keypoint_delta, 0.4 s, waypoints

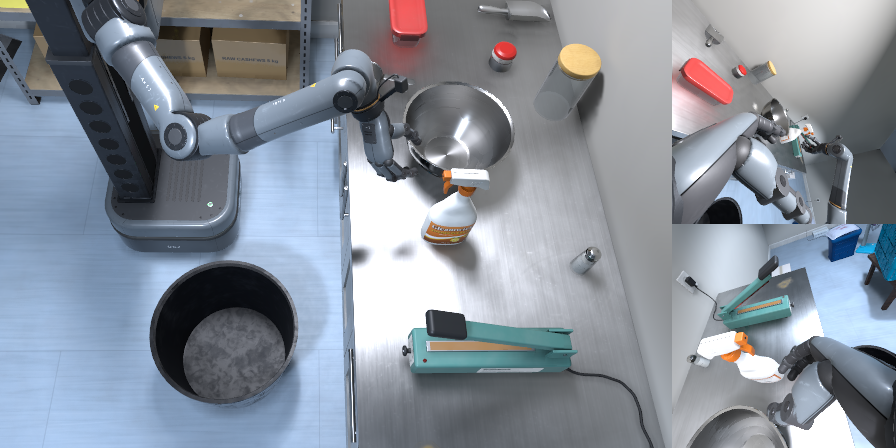R 218 987 660, 76 63 18, -20 48 -85, 44, tips 17 16 123, 26 77 124, 6 77 124, -15 78 121. L -35 920 1199, -15 -13 -98, -94 -30 18, 96, tips 17 13 122, 29 -106 123, 6 -107 125, -18 -107 121. Camera 2116, 6 89 45, 100 -7 0

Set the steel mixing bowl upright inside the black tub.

R576522521485520504471524500t499499500i500500500m500500499r500500500 L500500500500500500500500500
